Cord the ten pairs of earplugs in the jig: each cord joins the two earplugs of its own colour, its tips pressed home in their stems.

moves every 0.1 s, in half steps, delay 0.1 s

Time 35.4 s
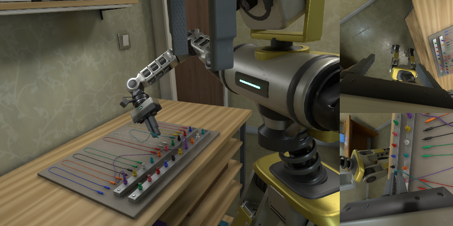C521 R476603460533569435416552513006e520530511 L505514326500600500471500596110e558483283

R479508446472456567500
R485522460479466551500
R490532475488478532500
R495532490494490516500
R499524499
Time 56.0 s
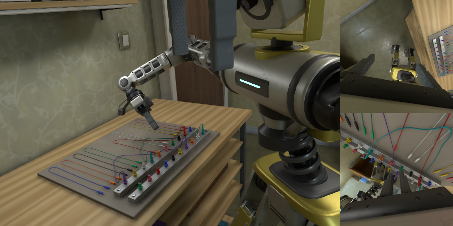C521 R476603480549572452508551585017e515535510 L505514326500600500471500596110e558482283

R463556472555552460500
R475548480542540471500
R487532488529526483500
R496514496514512494500
R499504499
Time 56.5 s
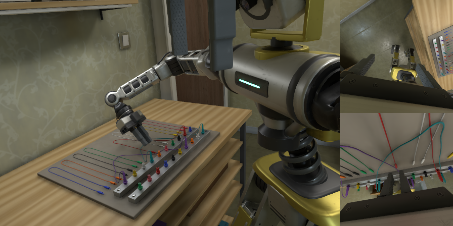C521 R467616473556574463555501584017e502547505 L505514326500600500471500596110e558482283

hold
R500500500500500500500
hold
R501502499
R512510492
R523520489
R523524489
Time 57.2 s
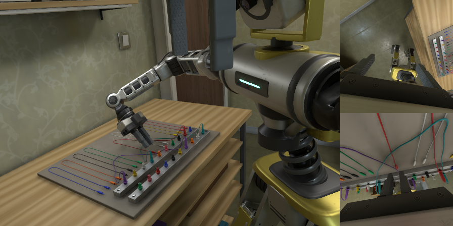C521 R469617472556574463555500583017e502547505 L505514326500600500471500596110e558482283

R517524491
R508522494
R503518497
R500512500
hold
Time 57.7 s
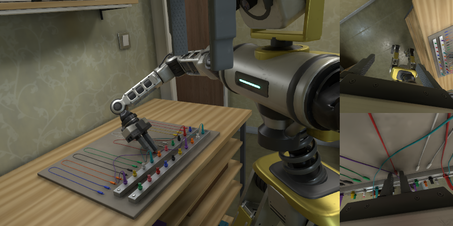C521 R472623470556574463555500583017e503547505 L505514326500600500471500596110e558482283

hold
hold
R500502500500500500483
hold
hold
hold
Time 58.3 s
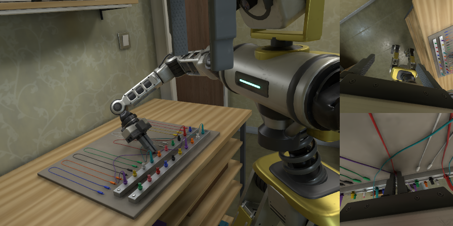C521 R471623470556574462555501583006e503548505 L505514326500600500471500596110e558482283

hold
hold
R500484503
R501464501499500501500
R501438499492492506500
R503420497481482512500
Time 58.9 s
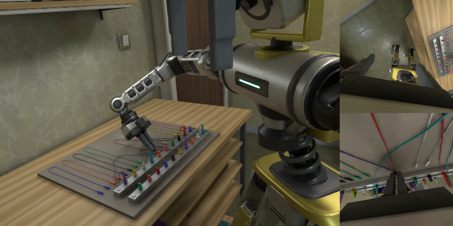C521 R472620470555574462555501583006e504546506 L505514326500600500471500596110e558482283

R504416487466468523500
R507428477451454534500
R511456464444448541500
R510484453443446545500
R509500449445444550500
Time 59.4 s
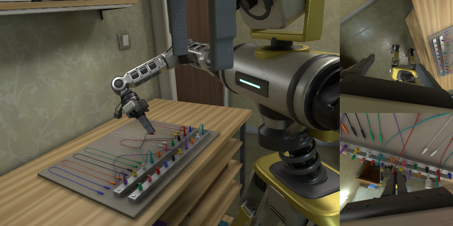C521 R473601465550573454519542588006e511537509 L505514326500600500471500596110e558482283

R509504449446446554500
R510506447449446556500
R508508446452446559500
R506508446454448563500
R504506445455448565500e512502505
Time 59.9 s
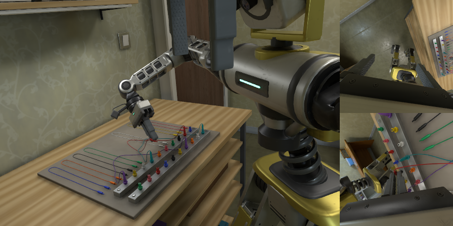C521 R476602451541571442449570550006e514535510 L505514326500600500471500596110e558482283

R504504445460448569500
R503504443463448569500
R503506446467452570500
R502508450471456565500
R501520463480466549500
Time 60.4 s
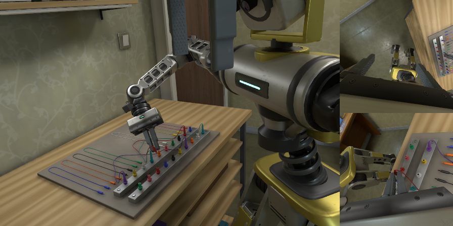C521 R477603435527568432404528491006e516535510 L505514326500600500471500596110e558483283

R499532477488478532500
R500532492494490516500
R501524499
R501514501
hold
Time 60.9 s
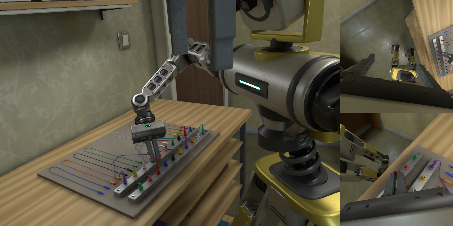C521 R477610430521567428404500472006e513538509 L505514326500600500471500596110e558483283

hold
hold
R500504500
R500510500
R501514499
R501516499
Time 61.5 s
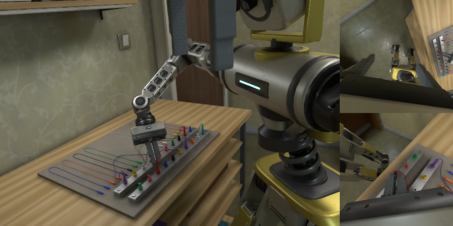C521 R477612430521567429404500472006e513538509 L505514326500600500471500596110e558483283

R500520500
R500522500
R500518500
R500512500
hold
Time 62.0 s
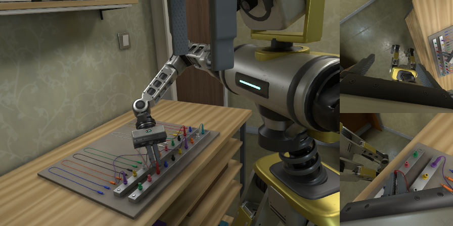C521 R477614430521566428404500472006e511539509 L505514326500600500471500596110e558483283

hold
R500508500
R500502500504500501511
hold
hold
hold
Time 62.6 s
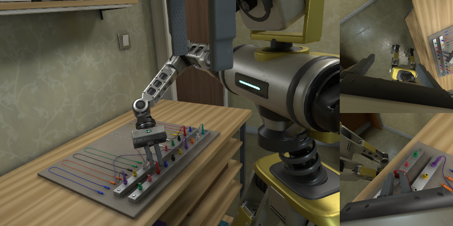C521 R477615430521567429404500472017e512539509 L505514326500600500471500596110e558483283

R499496501
R496486510
R495474520500502500500
R496462529501504493500
R496458537506510484500
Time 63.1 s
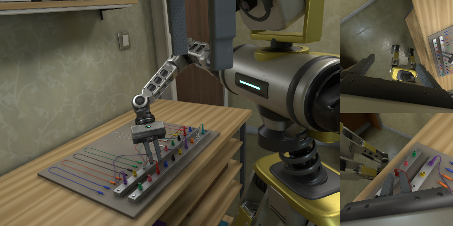C521 R476610433521567429404501473017e514537510 L505514326500600500471500596110e558483283

R500468545512522465500
R504484555521536446500
R506494565530546433500
R507496573535550429500
R507496576539552430500
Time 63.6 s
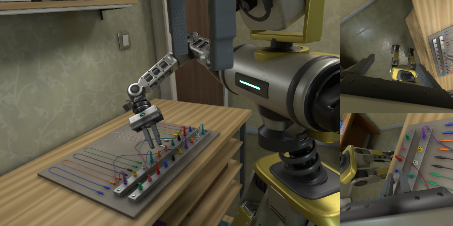C521 R477604448530569434411546507017e518533510 L505514326500600500471500596110e558483283

R507494576543552431500
R505494575546554434500e501502501
R504494573549556437500
R502496572552556439500
R504500571554554441500
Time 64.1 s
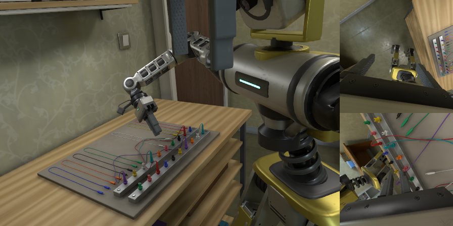C521 R478602469544572445471569567017e519532511 L505514326500600500471500596110e558483283

R501512571555556445500
R499528569558556450500
R499546561558554453500
R497558548556552459500
R499550531544538472500
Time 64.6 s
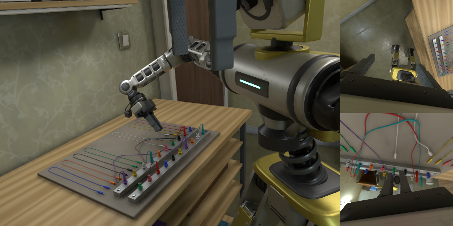C521 R478610487554573458539522589017e514535509 L505514326500600500471500596110e558483283

R499532516528524484500
R500514506514512494500
hold
hold
R500494500
